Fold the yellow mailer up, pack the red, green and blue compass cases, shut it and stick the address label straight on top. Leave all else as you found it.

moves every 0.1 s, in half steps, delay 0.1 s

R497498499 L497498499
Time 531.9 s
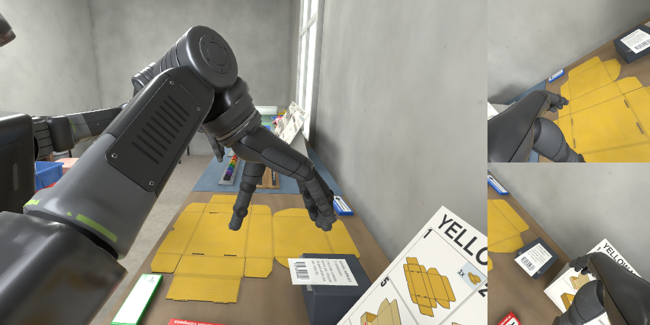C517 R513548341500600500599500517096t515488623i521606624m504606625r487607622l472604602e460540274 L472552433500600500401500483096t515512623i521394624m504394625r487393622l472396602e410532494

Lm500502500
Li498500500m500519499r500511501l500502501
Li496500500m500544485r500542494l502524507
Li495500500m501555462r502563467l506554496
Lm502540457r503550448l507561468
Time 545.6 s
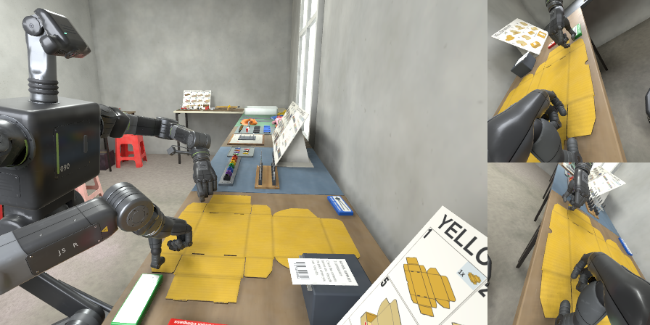C517 R458603398504600508542491590025t516519606i516574607m506544575r490540566l479539560e394565317 L465603480503600492474509596025t516481606i516425607m506456575r490460566l479461560e415554570

hold
L500496500
hold
hold
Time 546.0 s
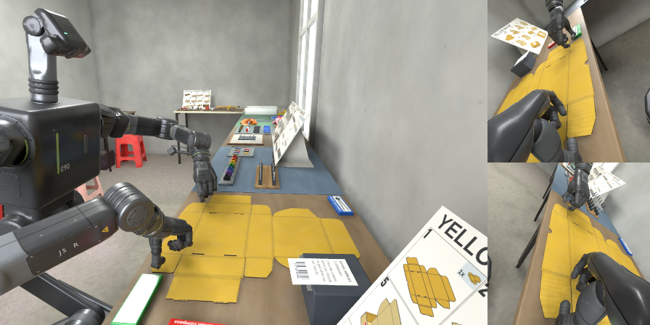C517 R458603398504600508542491590025t516519606i516574607m506544575r490540566l479539560e394565317 L466603480502600492474509596025t516481606i516425607m506456575r490460566l479461560e415554570

hold
R500510504
R502518508
R500516500
R498506488 L497498499
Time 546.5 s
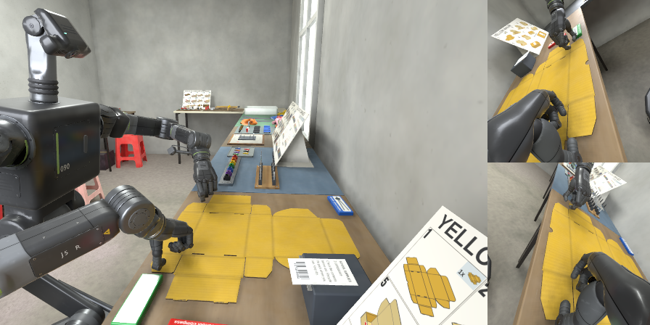C517 R459605399504600508542491591025t516519606i516574607m506544575r490540566l479539560e395566318 L466603480502600492474509596025t516481606i516425607m506456575r490460566l479461560e415554570

R497500477 L497502499
R496500471 L497508499
R495500469 L499512498
R496500471 L499512498
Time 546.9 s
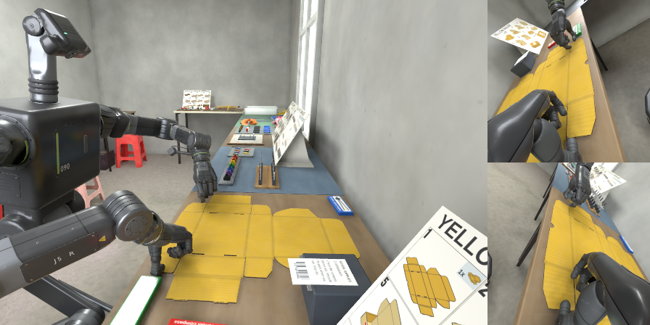C517 R458607395504600508542491590025t516519606i516574607m506544575r490540566l479539560e392565316 L466604480502600492474509596025t516481606i516425607m506456575r490460566l479461560e415555570

R498498483 L498508501
L498502501
hold
hold
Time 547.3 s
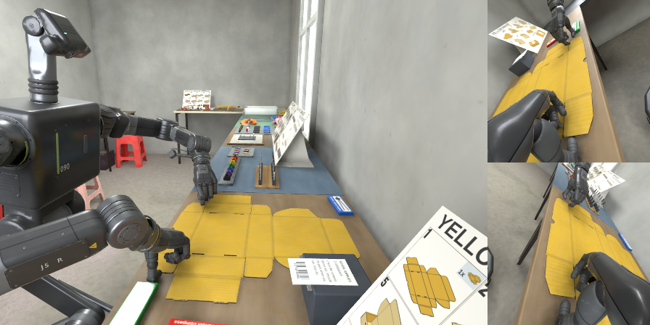C517 R458607391504600508542491590025t516519606i516574607m506544575r490540566l479539560e389563315 L466606480502600492474509596025t516481606i516425607m506456575r490460566l479461560e415556570

R498506505 L498506496
R500514509 L497516495
R499512507 L498514496
hold
hold
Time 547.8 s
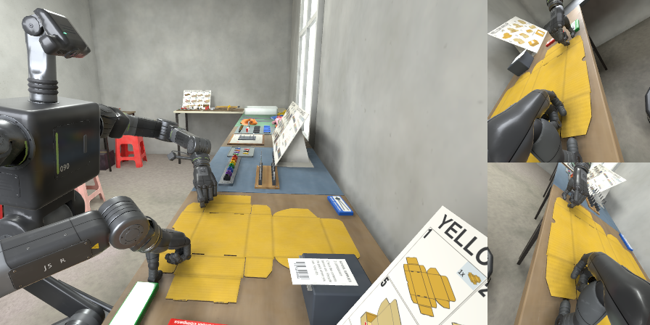C517 R458608392504600507542492590025t516519606i516574607m506544575r490540566l479539560e390564316 L465608479503600492474509596025t516481606i516425607m506456575r490460566l479461560e415556569

hold
R498506508i500501500 L498502492
R499504514e508500502 L497500486
R500504518503500501500t501500501 L498500483
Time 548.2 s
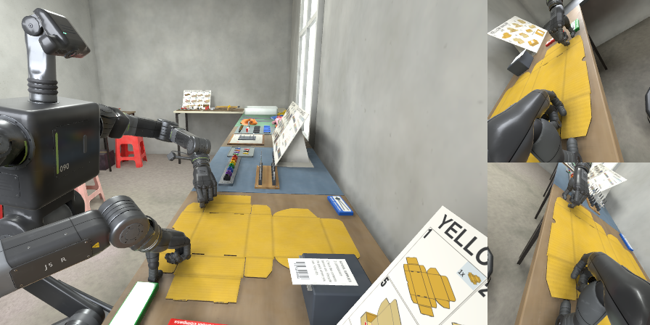C517 R458608393504600507542492590025t516519606i516574607m506544575r490540566l479539560e390564316 L465608478503600492474508596025t516481606i516425607m506456575r490460566l479461560e416557569

R500502518 L499498485
R498496517 L497492486t501498500
R498488517 L498484488
R499480514t503504498 L498476488t503495498
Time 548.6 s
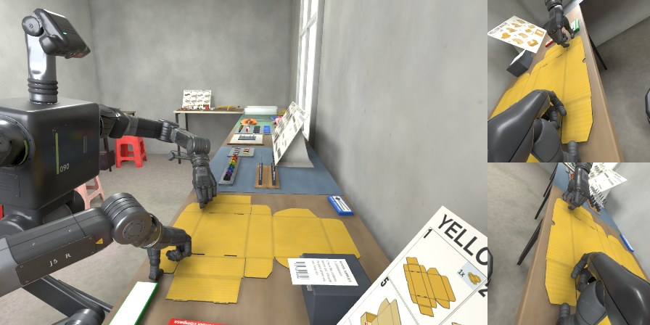C517 R458607394504600507542492590028t515516608i516575607m506544575r490540566l479539560e392564316 L465607477502600493474508596028t514484608i516425607m506456575r490460566l479461560e417557568

R499474514t503505497 L496472488
R497470515t504507496 L494470485t504493496
R497466520t504508496 L494468480t505492496
R499462528t505508495 L493464474
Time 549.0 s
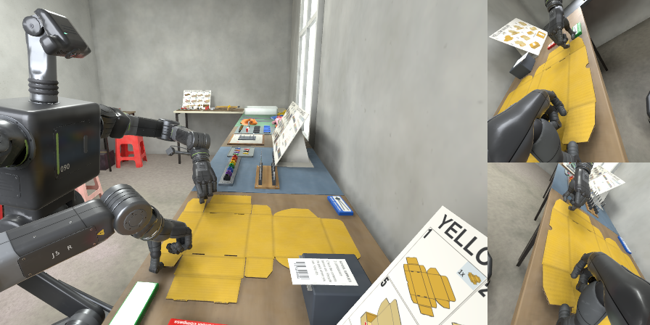C517 R459602395504600507542492591029t515515608i516575607m506544575r490540566l479539560e393563316 L466602476503600493474508596028t515485608i516425607m506456575r490460566l479461560e418556568

R499462537t505508495 L493462465t505492495
R499466546t505508495 L493466456t505492496
R500476552t504506497 L492476450
R502492555t504502499 L493492447e537502471
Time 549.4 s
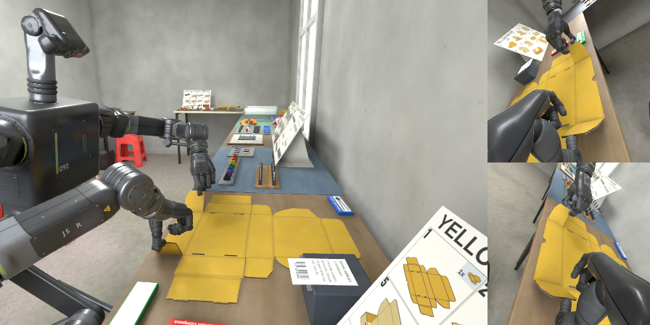C517 R459593401504600508542491591020t518524603i516575607m506544575r490540566l479539560e398562318 L465593470503600492475508596020t517476603i516425607m506456575r490460566l479461560e422555566

R500504556t502499501 L493502447t503501501
R500512556510500497500t501496502 L493510447490500498500t502504502
R501516554519500492500t500495503 L493516449481500494500t501506503
R501508549523502488500t500496502 L494510451475498491500t499505503
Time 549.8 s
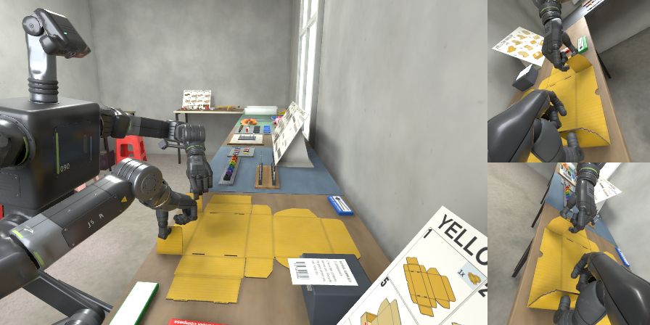C517 R460594413505599512541487590021t520523604i516575607m506544575r490540566l479539560e405566323 L464593459503599488475513596020t520477604i516425607m506456575r490460566l479461560e429556560

R498510544525502487500t499497502 L491510457473500492500t498504502
R498518535527500488500t499497501 L491518466471500493500t498503502
R499526528527500488500t499498501 L496526475471500493500
R499532516524500490500 L497532486473500492500
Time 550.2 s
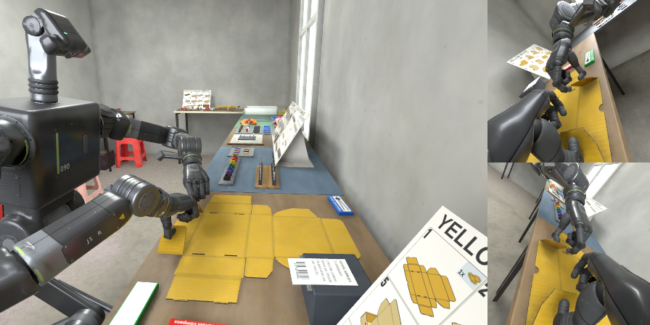C517 R461597422513594530540467586025t519519606i516575607m506544575r490540566l479539560e402573325 L463596449508595468475533591025t518481606i516425607m506456575r490460566l479461560e427563559

R499532507521500489500 L498532492478500493500
R498520501t500499501 L499520498486500496500
R498508501505500497500
R498500501 L498500501
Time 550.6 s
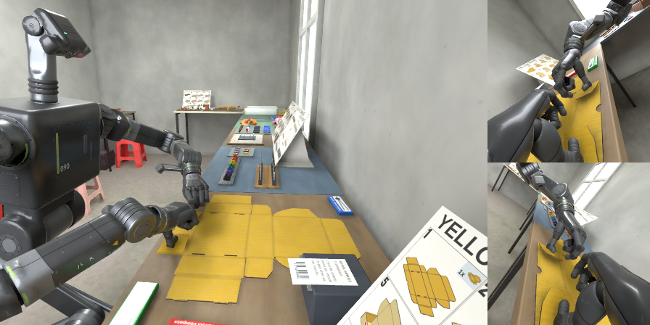C517 R461602424519589541537455581026t519519607i516575607m506544575r490540566l479539560e396578324 L463601447512589456477545586025t518481607i516425607m506456575r490460566l479461560e422568560

hold
hold
Rt500500499
R501472497495500503500 L501472502505500502500
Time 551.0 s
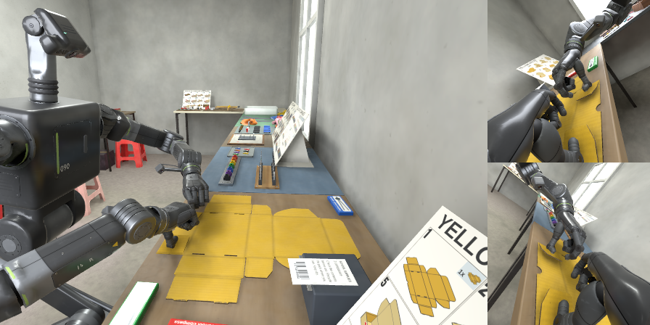C517 R461602424519589541537454581026t519519607i516575607m506544575r490540566l479539560e395578324 L463601447512589456477545586025t518481607i516425607m506456575r490460566l479461560e422568560

R506424494485500506500 L506424503515500503500
R526406484478500509500 L526404511523500506500t500500499
R551428468474500511500t499500500 L555428523529498507500t499499499
R576468451474500511500t499501500 L583466537527500508500
